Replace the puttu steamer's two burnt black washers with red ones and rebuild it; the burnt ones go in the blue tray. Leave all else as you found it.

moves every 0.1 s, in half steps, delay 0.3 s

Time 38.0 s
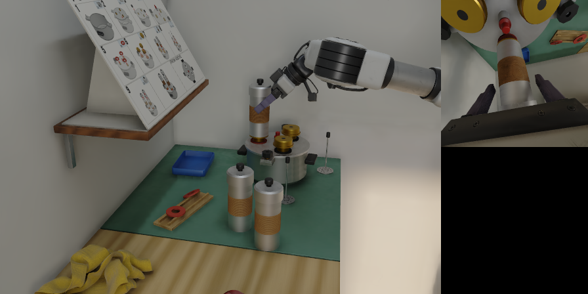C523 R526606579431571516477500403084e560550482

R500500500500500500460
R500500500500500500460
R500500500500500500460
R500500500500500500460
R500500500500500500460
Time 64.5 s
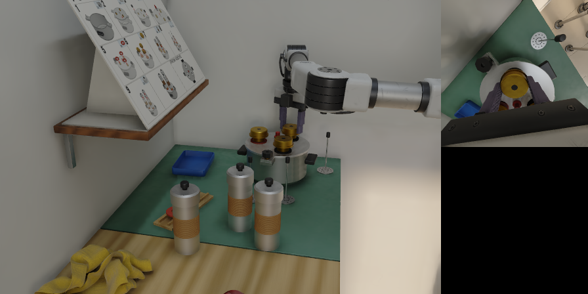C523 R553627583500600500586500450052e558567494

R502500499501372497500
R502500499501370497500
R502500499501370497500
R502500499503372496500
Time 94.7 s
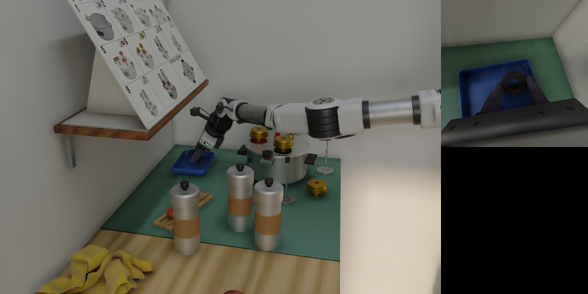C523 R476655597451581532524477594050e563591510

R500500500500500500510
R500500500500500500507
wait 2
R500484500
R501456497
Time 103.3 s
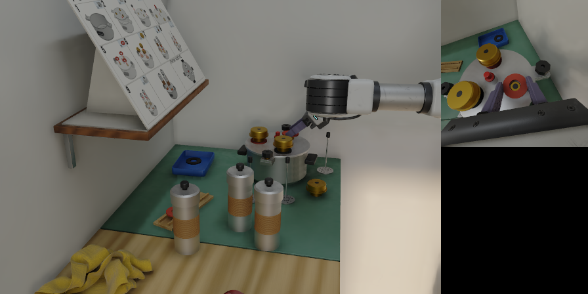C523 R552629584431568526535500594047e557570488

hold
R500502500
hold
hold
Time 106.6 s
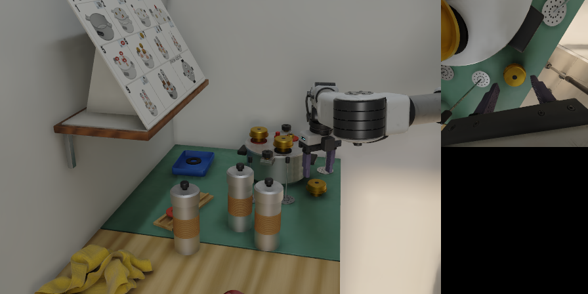C523 R567645541500600500592500540066e564570452

R500532500
R500522500
R501512502
hold
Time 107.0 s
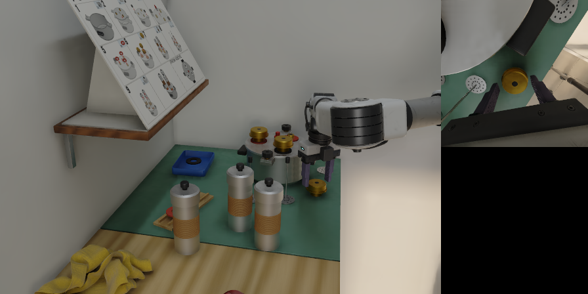C523 R567653541500600500592500540066e563574454

hold
R499500498500500500460
R499500498500500500460
R500500500500500500460
R500500500500500500460
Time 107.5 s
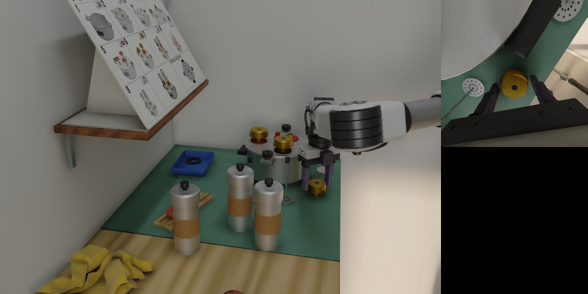C523 R568654541500600500592500540066e563575454

R500500500500500500460
R500500500500500500490
R500498500500500500490
R500490500500500500490
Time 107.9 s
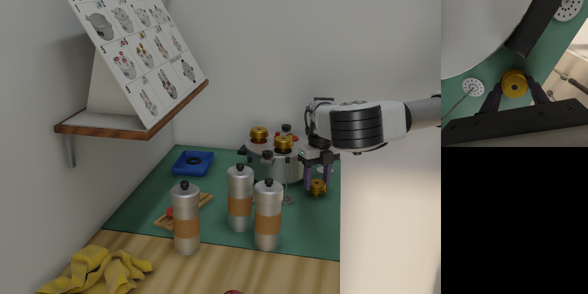C523 R568654541500600500592500540052e563575454

R500480500
R500474500
R500474500
R500484500
hold
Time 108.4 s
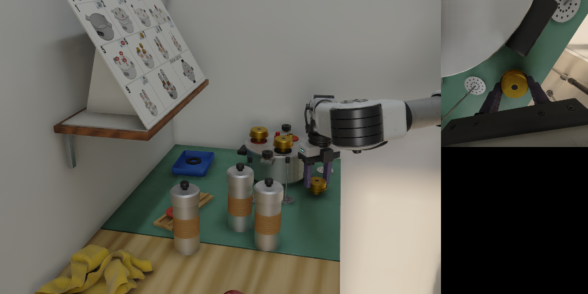C523 R567650541500600500592500540052e563573453

hold
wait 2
R500466500500494500500
R500430500500486500500e504472494
R500392504500476500500e504454498
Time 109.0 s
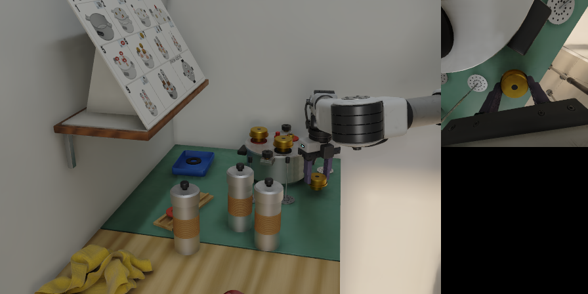C523 R567649541500600500592500540052e563572453

R500378509500466500500
R495376531500442500500
R490394553499418498500
R485422576499400498500
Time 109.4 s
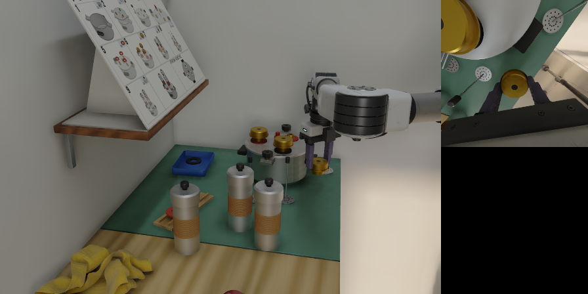C523 R567630542500600500585500553052e564563452

R482452584499392498500
R482476588502390499500
R480490589503390501500
R479496592500390500500e494486589
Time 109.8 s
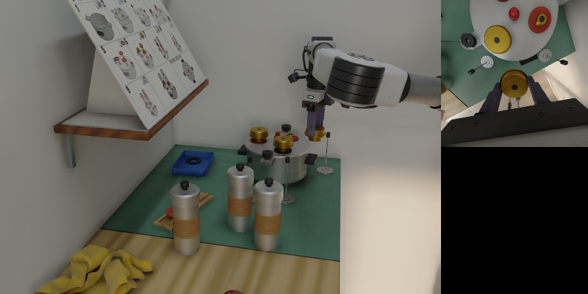C523 R564614555500600499535501594052e562552466

R479500592500388500500e496492590
R480508594500388500500
R482518588500392500500
R484528574502410499500
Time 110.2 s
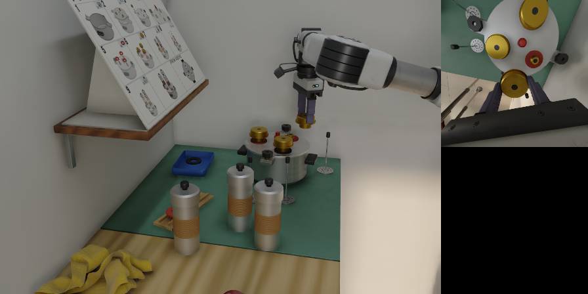C523 R560613574501600499459501591052e561549484

R488534554503432501500
R491526528501462502500
hold
hold
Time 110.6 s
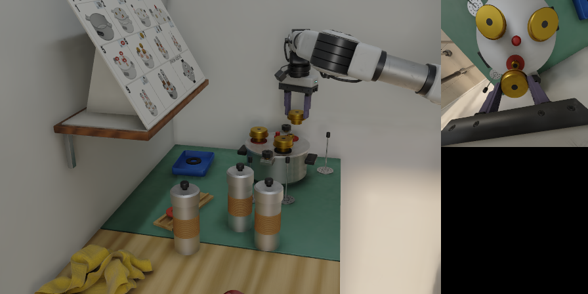C523 R557618589501600500413501549052e561549500

hold
hold
R492504484500490500500
R486508467500480500500
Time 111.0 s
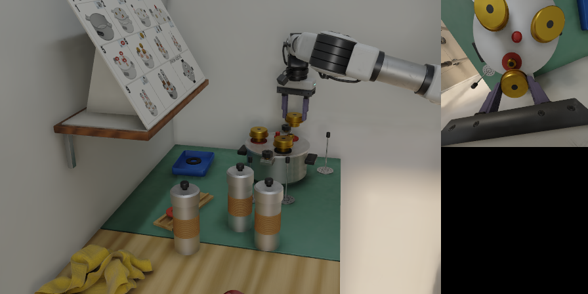C523 R556619590500600500410500543052e562550501

R482512462500476500500
R485516469500480500500
R492518484500488500500
R497518495
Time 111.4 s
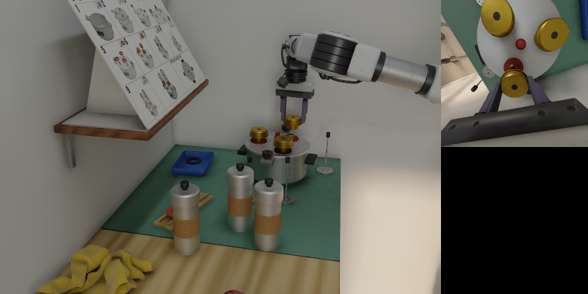C523 R554621585500600500406500533052e561549496

R500516500
R500512500
R502506499
R500502500500500500500
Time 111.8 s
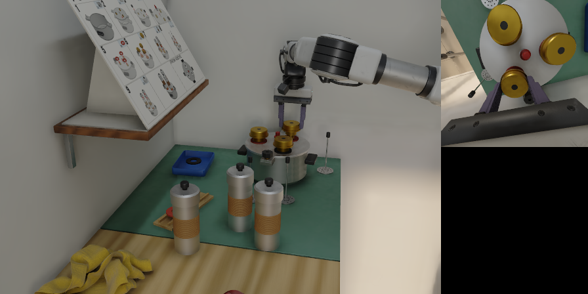C523 R553625583500600500404500528052e560550495

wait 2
R499502498500524500500
R499502498500550500500
R499502498500582500500
R502502499500606500500
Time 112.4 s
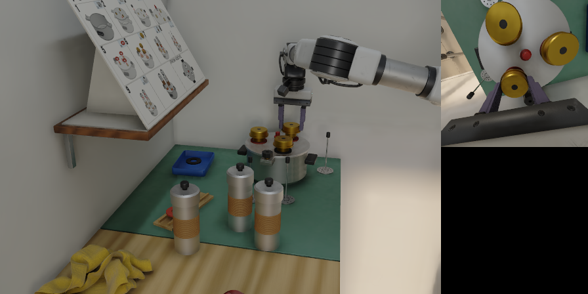C523 R553625583500600500404500529052e560551495

R502502499501620502500
R501502497501624502500
R501502497501624502500
R499502498501624502500
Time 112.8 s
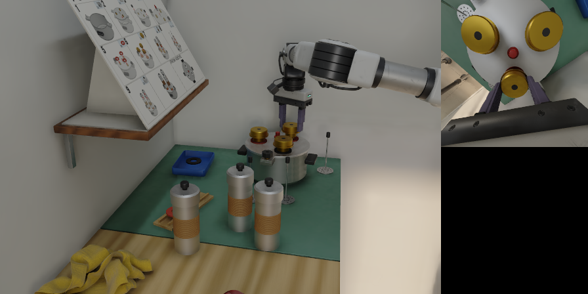C523 R553625583500600500439500579052e560554494

R499502498501624502500
R499502498501624502500
R499502498501624502500
R499502498501624502500
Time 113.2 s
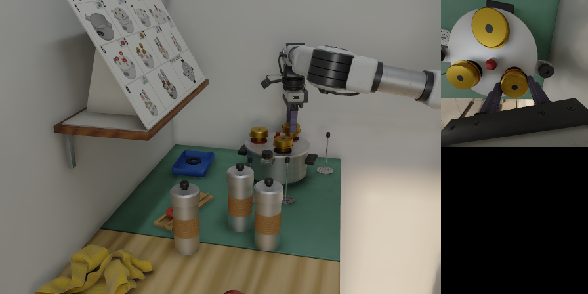C523 R553625583501600499520501598052e559557494

R499502498501622502500
R498502496501622502500
R498502496501624502500
R498502496501624502500
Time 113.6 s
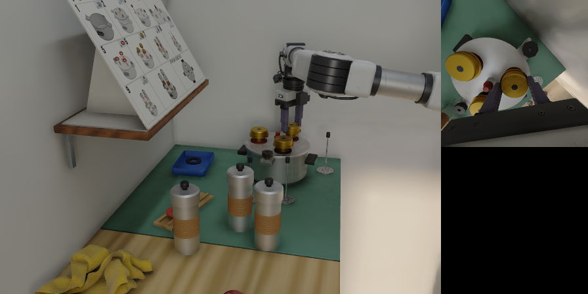C523 R553625583500600499587500549052e559560494

R498502496501624502500
R498502496499622503500
R496502497500622504500
R496502497502624504500
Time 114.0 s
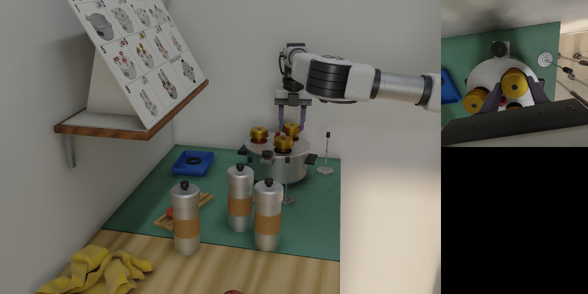C523 R554625583501600500594499466052e558562493

R496502497502624504500
R496502497502624504500
R496502497502622504500
R496502497504622503500
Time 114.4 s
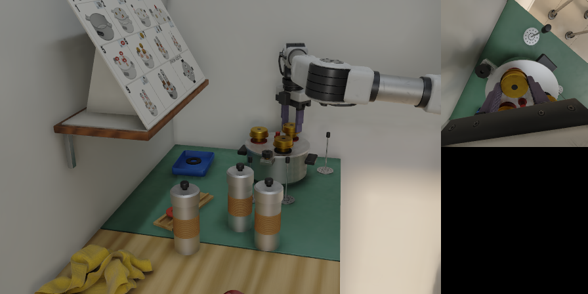C523 R554625583501600499525499403052e558563494

R497502499503624501500
R497502499503624501500
R497502499503624501500
R497502499503616501500
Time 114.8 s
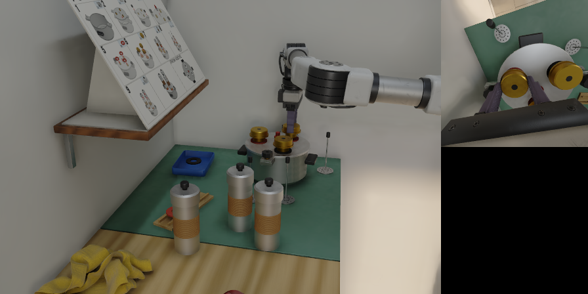C523 R554625583500600499453499412052e558565494

R497502499503576501500
hold
R497502499500504500500
R497502499500500500500
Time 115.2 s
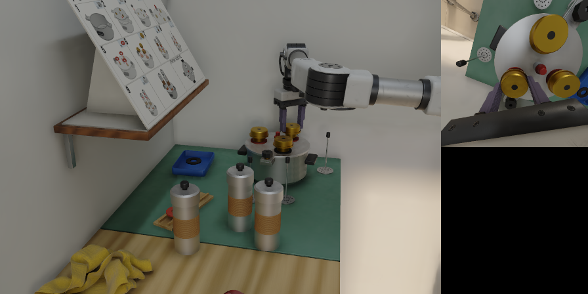C523 R554626583500600500403500475052e558566493

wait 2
R497502499500498500510
R499500498500490500509
R500500500500450500500
R500500500499404498500e500502500
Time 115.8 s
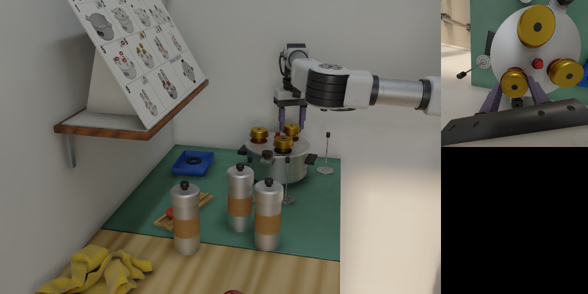C523 R554626583500600500402500481052e558566493

R500500500501378497500
R500500500502372499500
R500500500500372500500
R500500500499372498500
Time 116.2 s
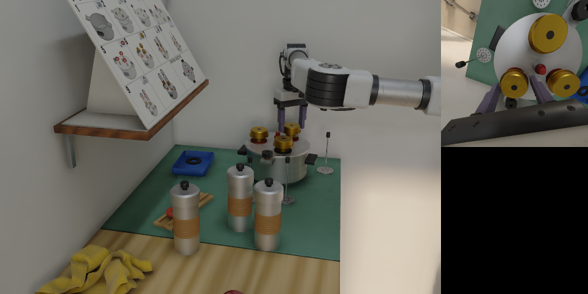C523 R554626583500600500426500432061e558566493

R498500501499374498500
R500500500501374497500
R500500500501372497500
R500500500499372498500e500500500
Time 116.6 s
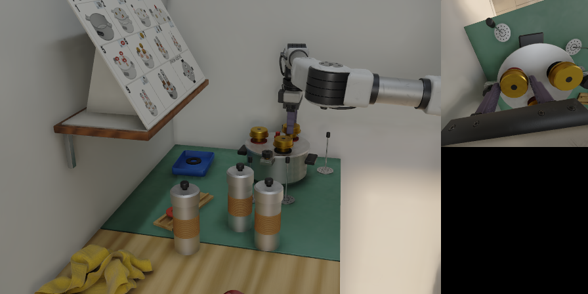C523 R553626583500600500496500400061e558564493

R500500500500372500500
R501500502500374500500
R500500500500374500500
R500500500501372497500
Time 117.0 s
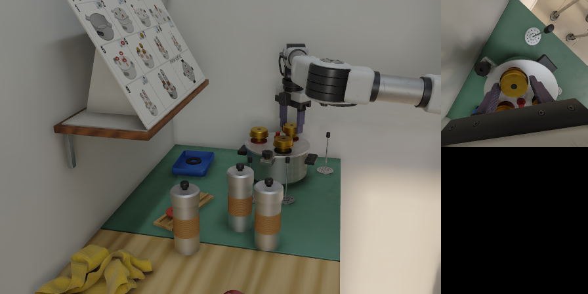C523 R553626583500600500575500434061e558563493

R500500500501372497500
R500500500499372498500
R500500500500374500500
R500500500500374500500
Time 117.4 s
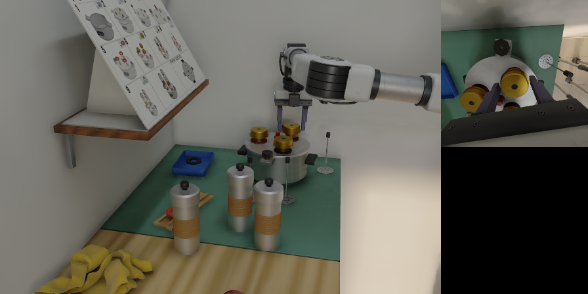C523 R553626583500600500599500517061e558561493

R500500500500372500500
R500500500501372497500
R500500500501372497500
R500500500499372498500e503490501
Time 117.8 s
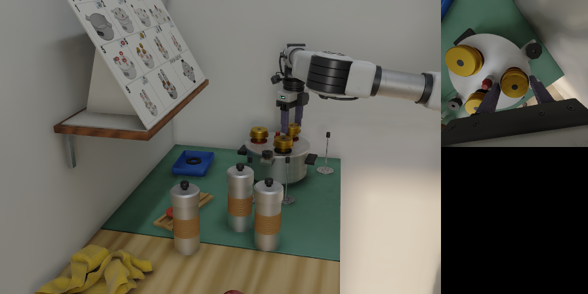C523 R553626583500600500549500587061e559558494

R500500500499372498500
R500500500500374500500
R500498500500374500500
R502500499499382498460
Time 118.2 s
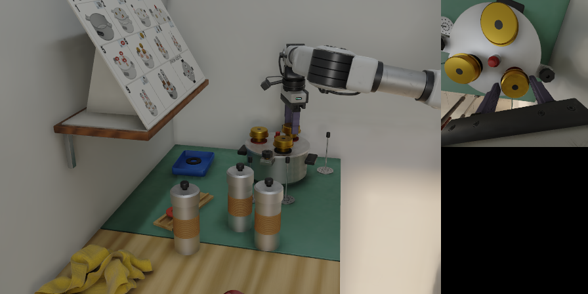C523 R553626583500600500453500588061e559555494

R501500502499422498460
R500500500500468500460
R500500500500494500500
hold
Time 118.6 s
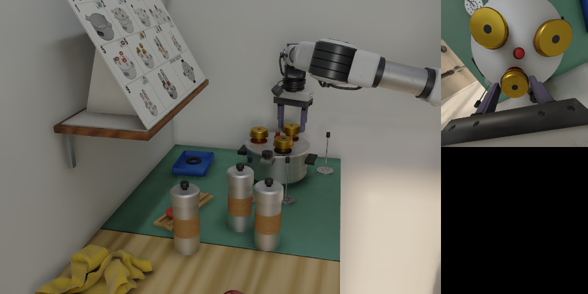C523 R553626583500600500406500534061e560551495

R500500500500500500490
R500500500500508500490
R500500500500550500490
R500500500500596500500
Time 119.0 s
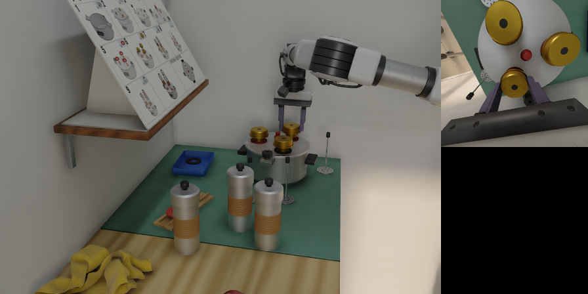C523 R553626583500600500404500528053e560551495

R500500500500622500500
R500500500501626502500
R500500500501628502500
R500500500501628502500
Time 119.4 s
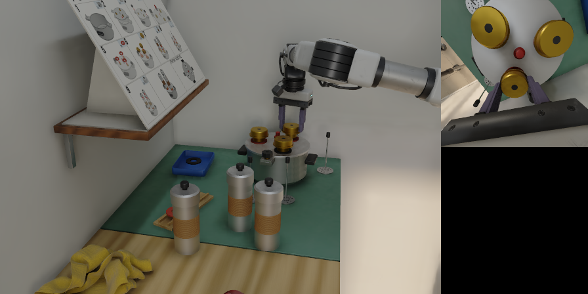C523 R553626583500600500425500566052e560554494

R500500500501628502500
R500500500502626504500
R499500498502626504500
R499500498501628502500
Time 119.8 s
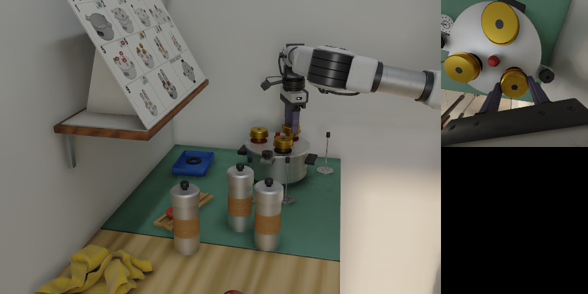C523 R553626583501600499515501599052e559557494

R499500498501628502500
R499500498501628502500
R499500498501628502500
R499500498499628503500
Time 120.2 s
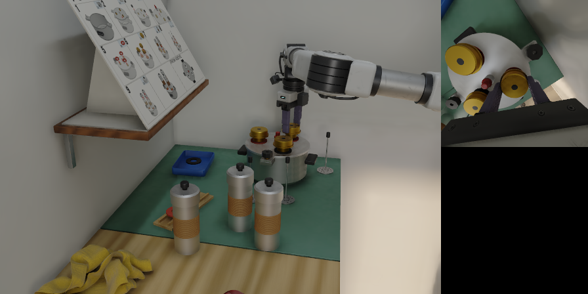C523 R553626583500600500580500559052e559560494

R499500498499626503500
R499500498499626503500
R499500498502628504500
R499500498502628504500
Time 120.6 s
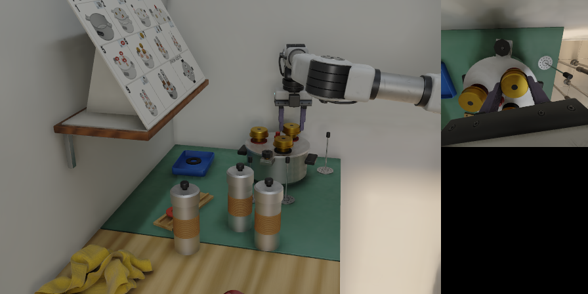C523 R554626583501600500597499475052e558562494

R499500498502628504500
R499500498502626504500
R499500498504626503500
R499500498504628503500
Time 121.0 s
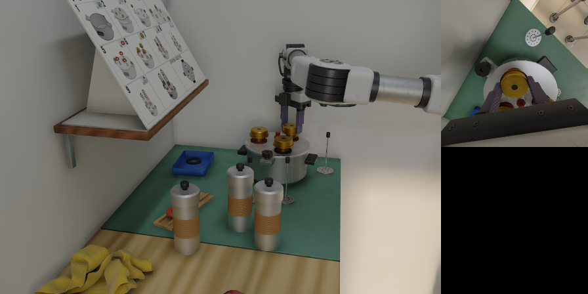C523 R554626583501600499541499409052e558564494

R499500498503628501500
R499500498503628501500
R499500498503628501500
R499500498503620501500
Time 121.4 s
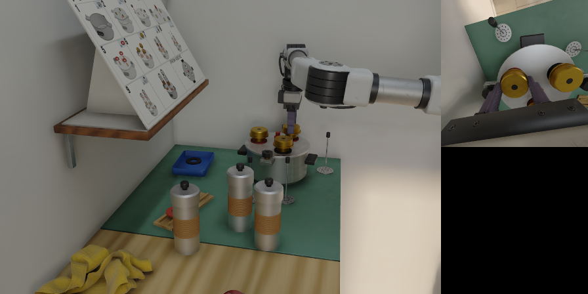C523 R554626583500600499455499411052e558565494

R499500498500578500500
hold
hold
R499500498500500500500
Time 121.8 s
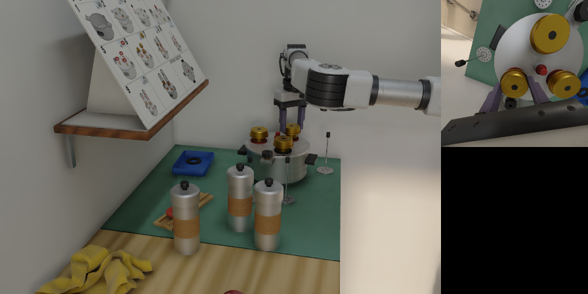C523 R554626583500600500403500475052e558566493

hold
R499500498500500500510
R499500498500500500509
hold
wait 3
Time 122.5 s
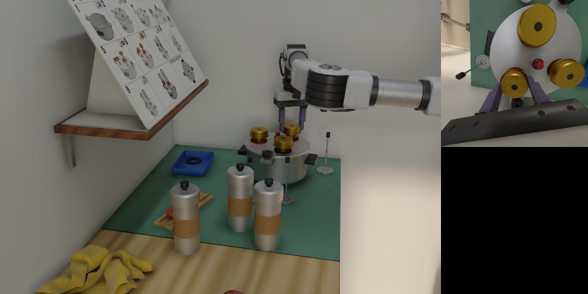C523 R554626583500600500402500481052e558566493

R501500502500472500500
R501500502500424500500e500502500
R500500500499388498500
R500500500501376497500
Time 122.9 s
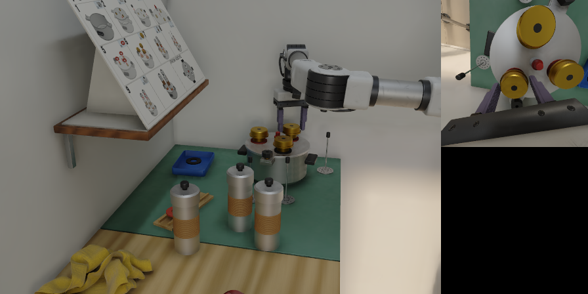C523 R553626583500600500402500479061e558566493

R498500501501374497500
R500500500499372498500
R500500500499372498500
R500500500500372500500
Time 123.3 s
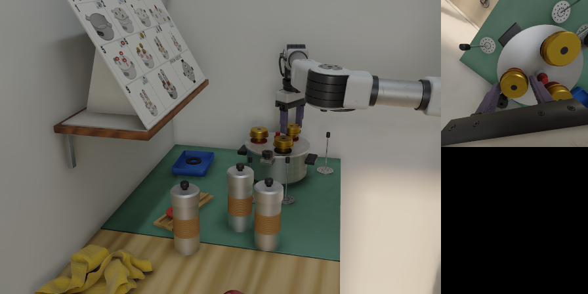C523 R553626583500600500443500418061e558566493

R500500500500372500500e500498500
R500498500501372497500
R500500500501374497500
R500500500500374500500
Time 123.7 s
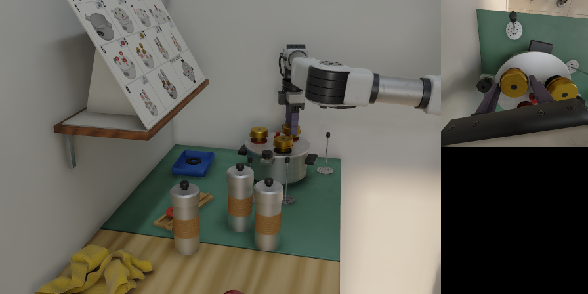C523 R553626583500600500529500404061e558564493

R500500500500372500500
R500500500499372498500
R500500500501372497500
R501500502502374499500
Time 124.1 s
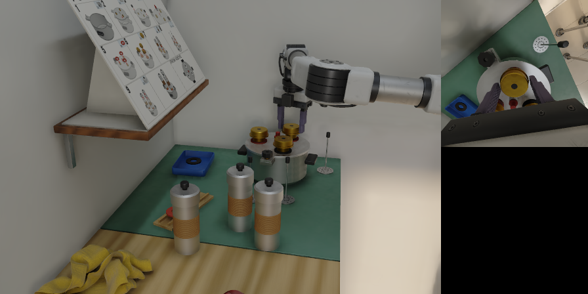C523 R553626583500600500592500462061e558562493

R500500500500374500500
R500500500499372498500
R500500500499372498500e501496502
R502500499499372498500
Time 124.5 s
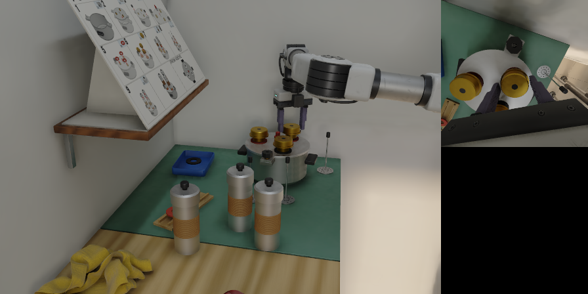C523 R553626583500600500588500548061e559560494

R502500499500374500500
R500498500500374500500
R500500500502374499500
R500500500501372497500
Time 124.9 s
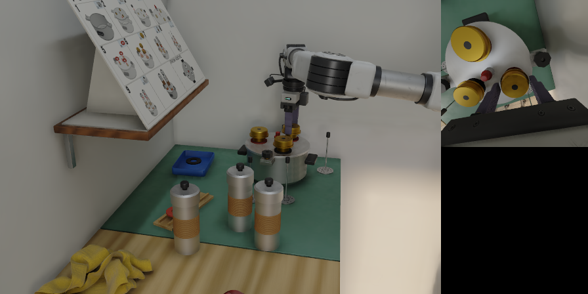C523 R553626583500600499517500598061e559558494

R500500500499372498500
R498500501499372498500
R500500500500400500460
R500500500500446500460
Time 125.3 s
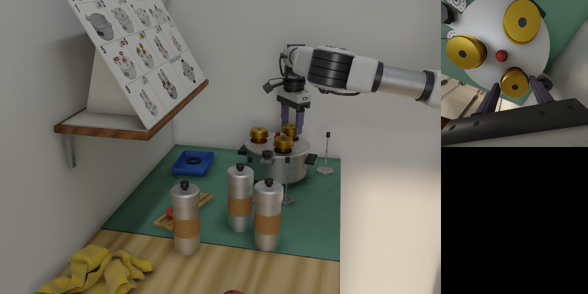C523 R554626583500600500435500576061e559554494

R500500500500484500460
R500500500500498500460
R500500500500502500490
R500500500500502500490
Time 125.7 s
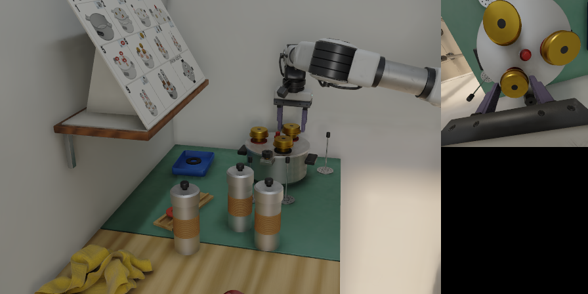C523 R553626583500600500404500528053e560552494

R500500500500528500490
R500500500500574500500
R500500500500610500500
R500500500501624502500
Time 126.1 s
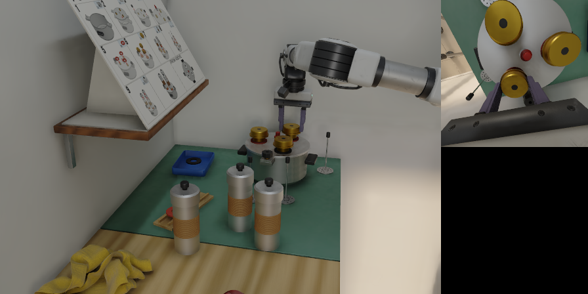C523 R553626583500600500406500534052e560552494

R500500500501628502500
R500500500501628502500
R500500500501628502500
R502500499502628504500
